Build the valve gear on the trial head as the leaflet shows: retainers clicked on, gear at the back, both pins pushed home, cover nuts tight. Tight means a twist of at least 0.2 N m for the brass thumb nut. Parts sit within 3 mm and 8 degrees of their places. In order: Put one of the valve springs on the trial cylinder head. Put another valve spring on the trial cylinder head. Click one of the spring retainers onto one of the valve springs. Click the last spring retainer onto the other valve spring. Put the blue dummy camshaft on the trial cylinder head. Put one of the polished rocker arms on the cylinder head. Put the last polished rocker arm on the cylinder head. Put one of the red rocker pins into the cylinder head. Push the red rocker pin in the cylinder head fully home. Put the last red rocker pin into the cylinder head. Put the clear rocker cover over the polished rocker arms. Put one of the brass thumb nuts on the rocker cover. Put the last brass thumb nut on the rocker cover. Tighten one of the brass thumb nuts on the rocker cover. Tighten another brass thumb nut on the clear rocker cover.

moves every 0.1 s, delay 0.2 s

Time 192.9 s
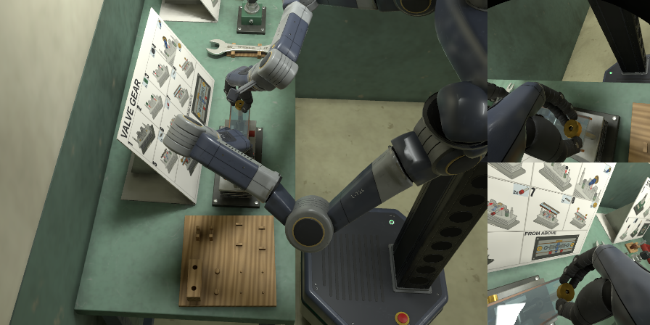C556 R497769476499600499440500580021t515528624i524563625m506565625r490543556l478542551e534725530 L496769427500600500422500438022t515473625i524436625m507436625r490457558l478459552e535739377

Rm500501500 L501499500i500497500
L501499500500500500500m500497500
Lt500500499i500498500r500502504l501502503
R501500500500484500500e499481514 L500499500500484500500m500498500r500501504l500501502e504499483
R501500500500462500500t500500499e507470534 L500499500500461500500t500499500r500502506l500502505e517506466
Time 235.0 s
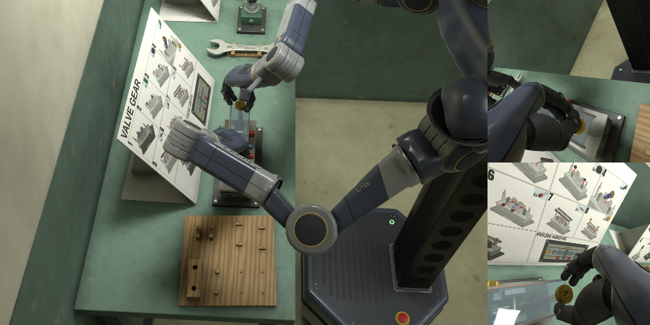C556 R496769476499600500422499562031t514524624i524570626m506569625r490540566l478539559e534721535 L493769427500600501432501427002t526446615i525425627m506433625r490460563l479460557e532727365

Lt482546509i499508498r500500502l500500502
Rt501501500 Lt481549508i499509498r500500502
Lt482549505i499509498
Lt498509501i498512498m500501500
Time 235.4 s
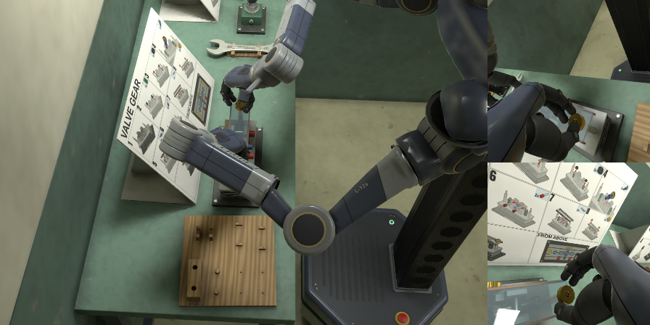C556 R497770476499600500422499562031t515524624i524570626m506569625r490540566l478539559e535721535 L492769426500600500432500427037t512479624i525423626m506430625r490460565l478460559e532727366

Lt507485501i498514498
Lt509479501i498517497
Li498518497
Rt500502499 Li498519497
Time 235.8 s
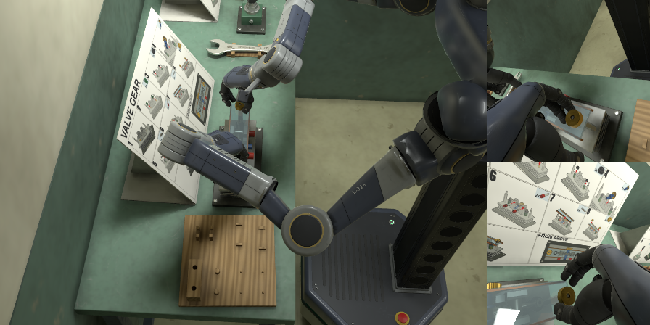C556 R496770476499600500422499562031t515523624i524570626m506569625r490540566l478539559e535721535 L492770426500600500432500427041t512483625i524423626m506430625r490459566l478460560e532728366

Li498519496
L501500497i498520496
L505499499i497520496
L508498500500500501500i497519496
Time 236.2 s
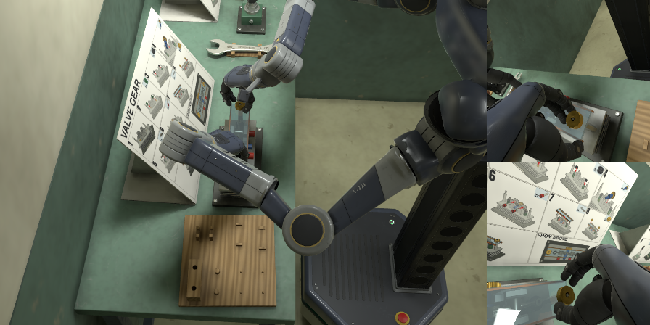C556 R496770476499600500422499562031t515524624i524570626m506569625r490540566l478539559e535721535 L493770427500600500431500427034t514477625i524425626m506430625r490459566l478460560e532728366

Rt500502500 L509498501i498516496
L507498500
Rt500503500 Li500508497e500496497
Li500505498
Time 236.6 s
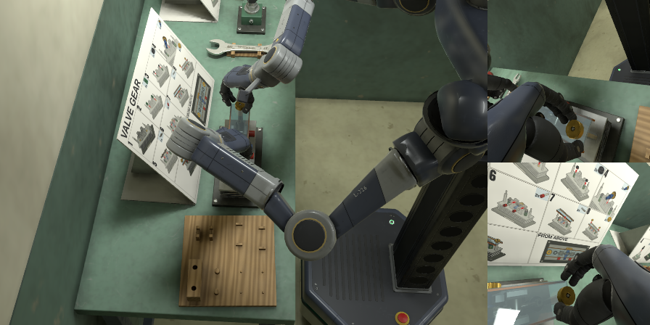C556 R496770476499600500422499562031t515523624i524570626m506569625r490540566l478539559e535721535 L496770428499600500432499427028t515477625i522438624m506430625r490459566l478460560e534729364

Rt500502500 Lt501499500i500502499
R501500500500499500500t500500501i500502499m500502500 L499499499500499500500t501500500i500500499m500499500
R501500500500488500500t500499500 L499499499500487500500t500501500i501497500m500498500
R502499499500475500500t500499500e510490522 L499499500501472500500i501496501
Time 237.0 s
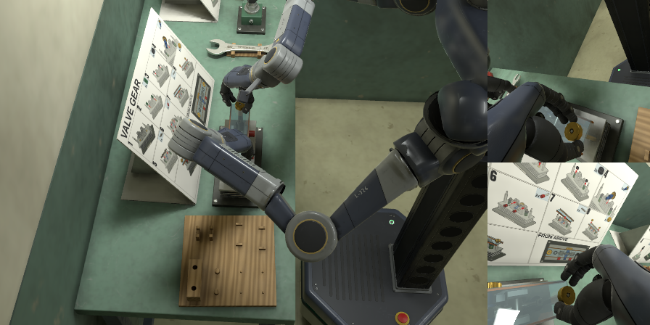C556 R496770476499600500421499562031t515524624i524570626m506570625r490540566l478539559e535721535 L496770428499600500432499427028t515477625i523438623m506430625r490459566l478460560e534728363

R504499500500468500500 L499498500501464500500i500495501
R504499500500467500500t499499500 L500498500501462500500i500495501
R503499501499467500500t500499500e521487530 L500499500501461500500i500495501e526515482
R503499501499467500500 L500499500501463500500i500496501
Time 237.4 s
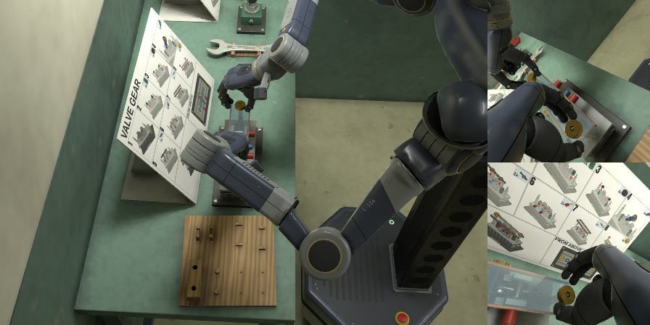C556 R497770476500600501403499522034t515523625i524572625m506571625r490540566l478539559e541717547 L495770428499600500476500403032t515478625i523432624m506429625r490459566l478460560e543736356

R502499501500478500500 L501499500501475500500
R501499501500492500500
hold
hold
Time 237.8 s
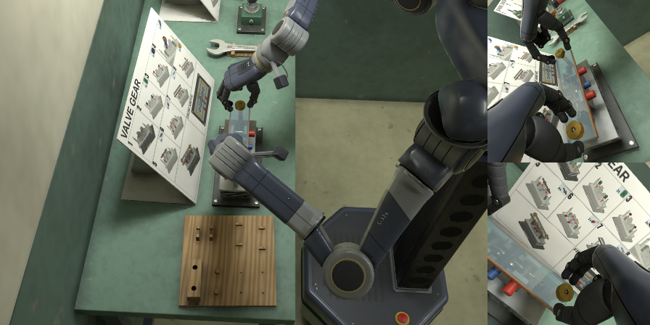C556 R497770476500600501401500489035t515522625i524572625m506571625r490540566l478539559e547713555 L495769428499600501513501401034t515478625i523428625m506429625r490459566l478460560e551740352

hold
hold
R503499500
R504499500
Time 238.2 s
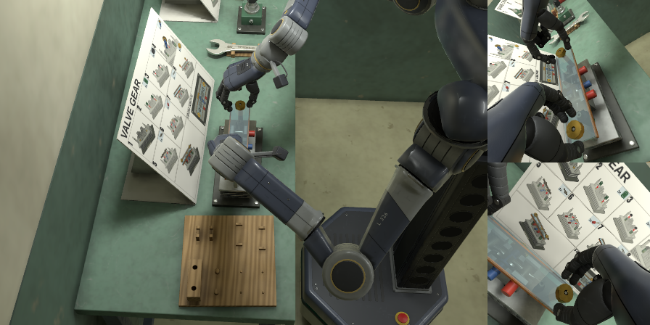C556 R497770476500600500401500490035t515522625i524572625m506571625r490540566l478539559e547713555 L495769428499600501513501401034t515478625i523428625m506429625r490459566l478460560e551740352

R504498501
R504498502
R503499501
hold
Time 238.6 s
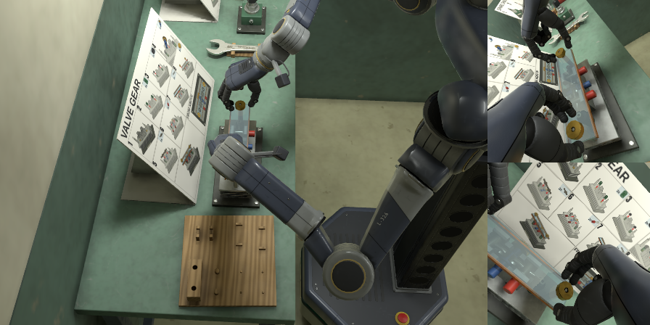C556 R498769477500600500401500490035t515522625i524572625m506571625r490540566l478539559e548713555 L495769428499600501513501401034t515478625i523428625m506429625r490459566l478460560e551740352

hold
R498500499t500503500i500499501m500498501 L502500500499500500500t500495500i500502500m500503500
R496501499t500512500i500491501m500490501 Lt500487500i500511500m500511500
R497500499t500512500i500489500m500488500 L502500500t500491500i500512500m500512500
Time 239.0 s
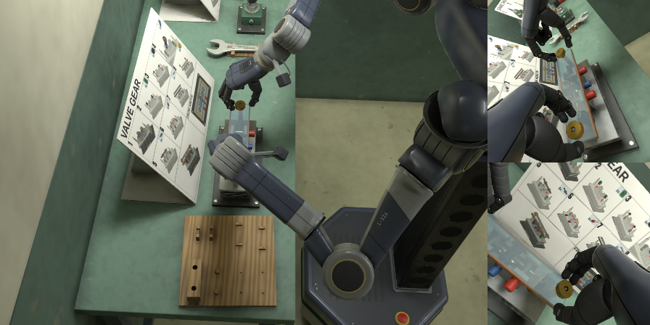C556 R498769476500600500401500490034t515523625i524572625m506571625r490540566l478539559e547713555 L495769428499600500513500401033t515477625i523429625m506429625r490459566l478460560e551740352

R500500500500501500500t500502499i500496499m500498499 L502500500500501500500t501495498i500502499m500501499
R500499501500502500500t502513496i499497498m500497497r500500499l501500499 L501500501500502500500t502482493i499504497m500503496r500500498l501500498
R500500500500503500500t503529488i498491496m499490494r500500497l501500497 L501500501500502500500t504467486i498511495m500510494r500500497
Rt505541479i497482493m499482491 L501499502500502500500t505459480i498517493m499516492l501500497
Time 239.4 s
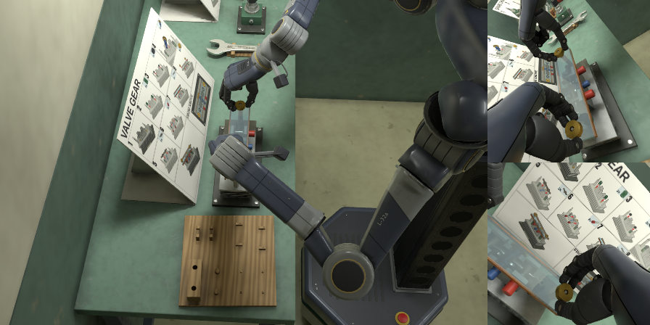C556 R497769476500600500400500491021t515528624i524564625m507564625r490540566l479539559e547713555 L495770427499600500511500401021t515472624i523435625m506436624r490459565l479460559e550739352

R499499500500503501500t506540480r500500497l501500497 L502499502500503500500i498518493r500500497
R499498501500508501500t507541479i497481493m499481491r500500497l501500498 L502499503500508500500t507460480i497520493m499516493r500500497l500500498
R499498501500513500500i497482493l500500498e491502492 L502498503501513500500l500500498
R499499501500515500500r500500497l500500498 L502498502501515500500i497520492r500500497l500500498
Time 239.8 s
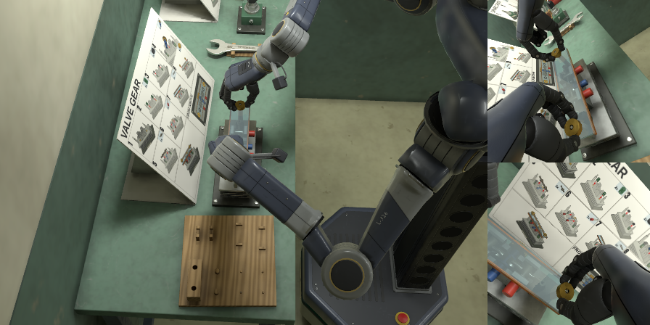C556 R498770476500600500400500496017t514530624i524563624m507563624r490540563l479539556e546714554 L495770427499600499507499400016t514469623i524436624m505439623r490460562l479460556e550739352

R499499501500516501500l500500498 L502499502500516500500t506459479i497521492l500499498
R499498502500516501500t511541479r500501497l500501498 L503499503500516500500
R500499503500516500500e490503487 L504499503500516499500t502460479m501512493r500499498l500499498
R500499503501517500500 L504499502500516499500
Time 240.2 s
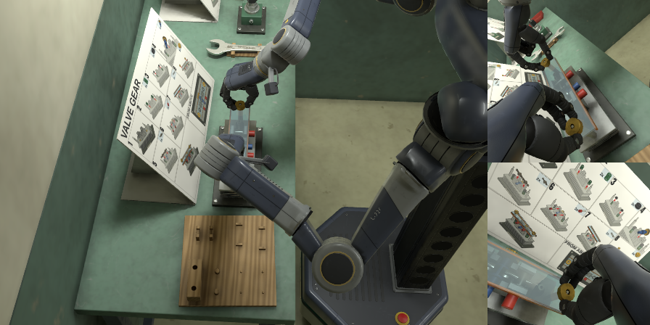C556 R497770476500600500402500518017t509530623i523561624m506564624r490540559l479540553e542716549 L495770427499600500485500401016t518469624i523435625m504441623r490460559l479460554e546737354

R500498504501517500500t516541479m498479490r500501498l500501499 L504499502500517500500e488490507
R501498504500516501500 L505499502500517500500t498461480i498524491m500511495r500499499l500499498
R500498502500516501500t518541478m501483491r500501499l500501499 L506499501500517500500
R500498501500517500500i497481493m504489495r500501499 L505498501500517500500t495461479i498524490m501509495r499499499
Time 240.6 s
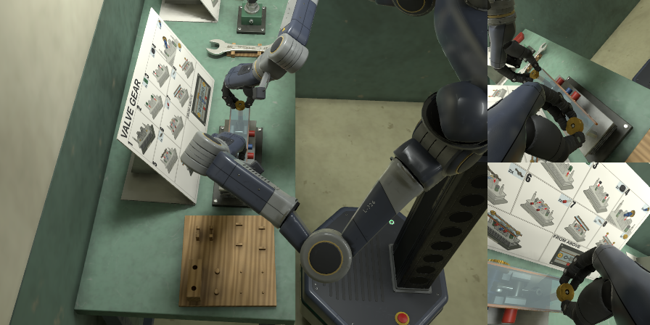C556 R497770476500600500410500543013t507531623i524562624m501558623r490542557l478541552e538719542 L495770427499600500460500408015t522468624i523434625m505443622r490459557l478459552e540733358

R499498500500517500500e491502485 L505499502500517499500t494461480r499499499
R498498498500516501500t516539480i497480492r499501499 L506499501500517499500
R498498498500515501500t513529488i497485494m499492496r500501500e491497486 L506498500500516500500t496470487i497518494m500506497
R498498498500509501500t506510498i499495499m500497499r500500501 L506498500500511500500t495489497i499506498m500501499
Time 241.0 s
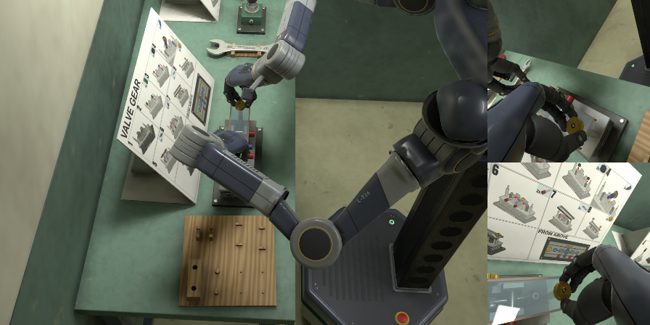C556 R498770477501600500423501564012t508532623i524562625m506558623r490542556l478542551e535721536 L494770428499600500440500420013t526468623i524434625m505444622r490457556l478458550e535730362

Rt502499500i499502500m500501500r500499500 Lt498501500i500499500m499500500
R499498498t503498500i500504500m501502500 Lt497502500i501497500m500498500
Rt503498500i500505500m500503500 L504499499t497502499i501496500m500497500
Rt503498500i500505500m500504500 Lt498503499i500495500m500496500
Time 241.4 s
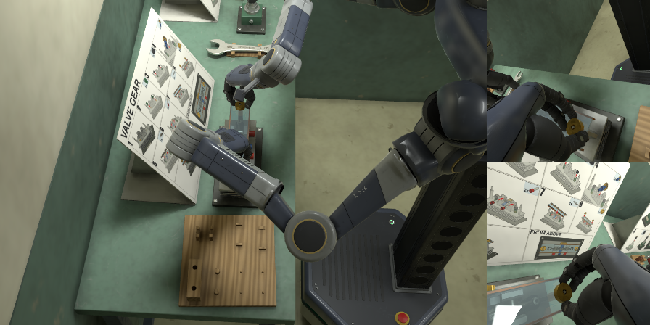C556 R498770477500600500428500569018t506529623i524564625m506560623r490542556l478542551e534720534 L495770428499600500433499426018t527471624i524433625m504442623r490457556l478458550e534729364

Rt506494501i500505501m500509501r500499504l501498502 Lt493506500m501491501r500500503l501502504
Rt508494501i500503501m500510502l501498503 Lt490506501i499500500m501489502r500501504l500501503
Rt507495501m500507501r500499507l501498506 Lt492503501i500501500m502491502r500502507l501502506
Rt503499501m500502501 Lm501496502l500501503
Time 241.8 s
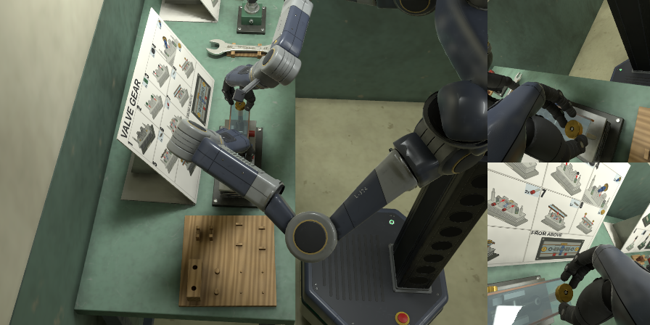C556 R497769476500600500428500569031t512523624i524570625m506569624r490541559l479540553e533720534 L496770427499600500433500426031t520476624i524429625m505433624r490458559l478459553e534729363

Rr500500504l500499503 Lm501500500r500499503
Rt500502500r500500502l500500502 Lm500501500r500500502l500500502
Rr500500502 Lr500500502
Rl500500502 Lr500501502
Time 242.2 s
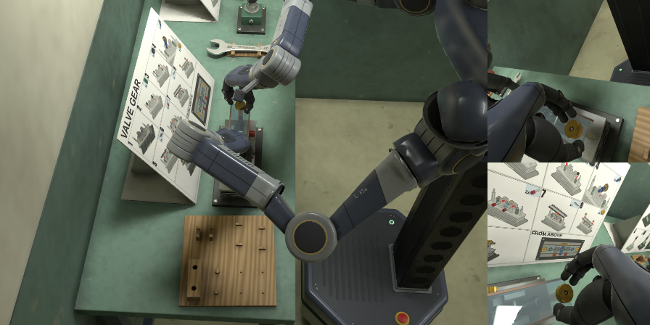C556 R497769476500600500428500569033t515523624i524570626m506571625r490540565l479539558e533719534 L496770427500600500433500426033t516477624i524430625m506429625r490459564l478461557e534729363

Ll501500502
R501498500t500496500i500504500m500504500 L501498500t499505500i500495500m500495500
R502489501t500487500i500513500m500512500e497488501 L502489499t499513500i500486500m500486500
R503480503500498500500t500487500i500513500m500513500e496475506 L503480496500498500500
R507479514500489500500e505464523 L505478486500489500500t500509500i500492500
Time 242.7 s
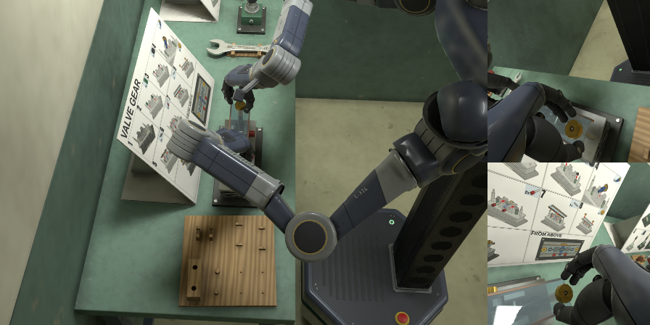C556 R497769476500600500428500569037t515521624i524572626m506573625r490540566l478539560e533719534 L496769427500600500433500426038t515480624i524427625m506427625r490460566l479461559e534729363

R512481525500479500500e521464544 L508480474500478500500
R516481531500473500500e536473552 L510482468500473500500
R517481532500472500500e548487554 L511482466500472500500
R516482533500473500500e557495550 L511482466500473499500e533504469
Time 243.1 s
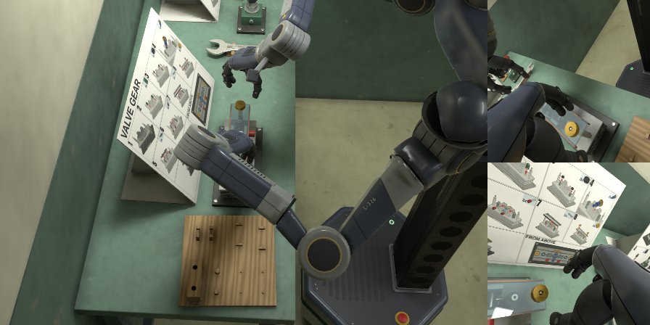C556 R501759486500600500412500547059t515510624i524584626m506584625r490540566l478539560e541703550 L499759417499600500456500410060t515491624i524416625m506416625r490460566l479461559e542729352

R514483531500474500500e561493543 L509483468500474499500e531502474
R511487524500479500500e552492530 L507487474500479500500e525502482
R507491516500486501500e537496518 L505491482500486500500
R503495508500493500500 L503495491500493500500
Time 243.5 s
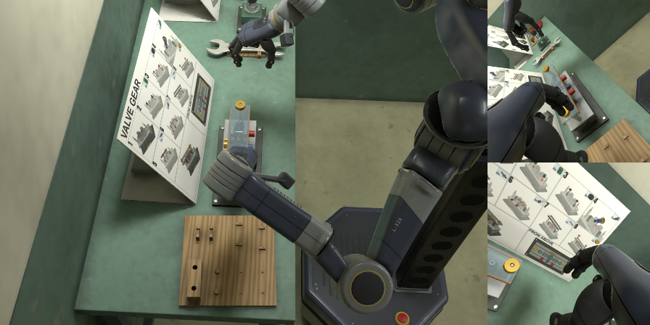C556 R506752498500600500401500513059t515510624i524584626m506584625r490540566l478539560e560701566 L502752405500600500490500400060t515491624i524416625m506416625r490460566l479461559e554731342

hold
hold
R501500500500500500500
hold
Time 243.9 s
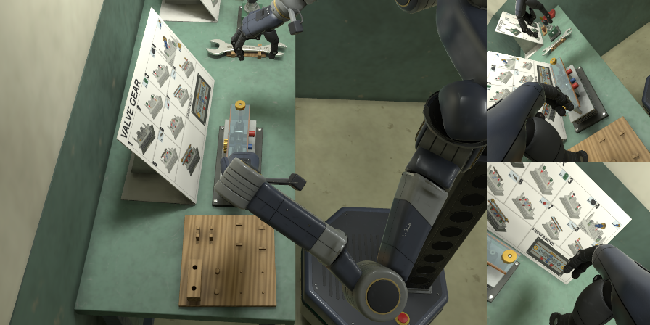C556 R507751501500600500400500504059t515510624i524584626m506584625r490540566l478539560e570699571 L503751401500600500500500400060t515491624i524416625m506416625r490460566l479461559e559731339

hold
hold
hold
hold
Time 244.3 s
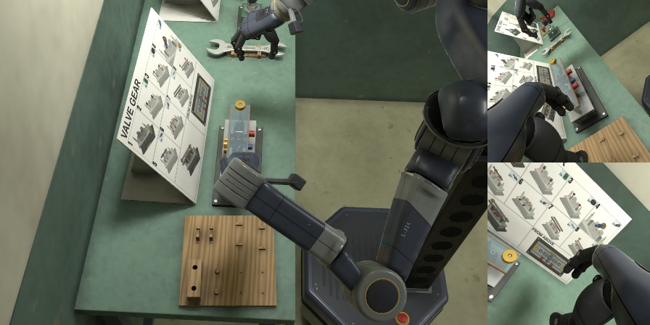C556 R508751501500600500400500504059t515510624i524584626m506584625r490540566l478539560e570699571 L504751402500600500500500400060t515491624i524416625m506416625r490460566l479461559e559731339

hold
hold
hold
hold
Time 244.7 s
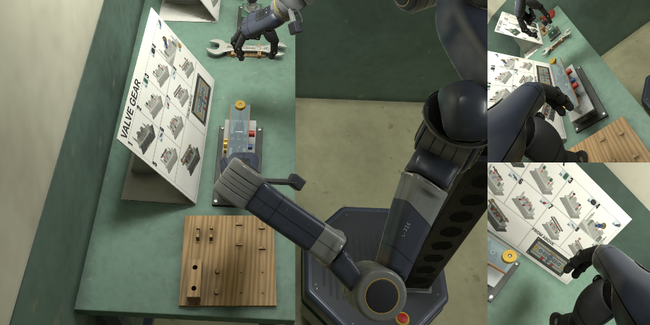C556 R507751501500600500400500504059t515510624i524584626m506584625r490540566l478539560e570699571 L503751402500600500500500400060t515491624i524416625m506416625r490460566l479461559e559731339

hold
hold
hold
hold
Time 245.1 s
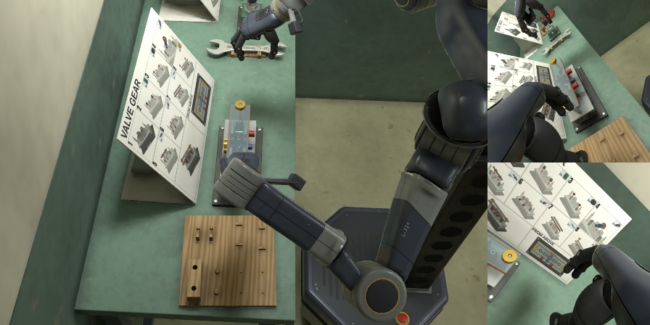C556 R507751501500600500400500504059t515510624i524584626m506584625r490540566l478539560e570699571 L503751402500600500500500400060t515491624i524416625m506416625r490460566l479461559e559731339

done
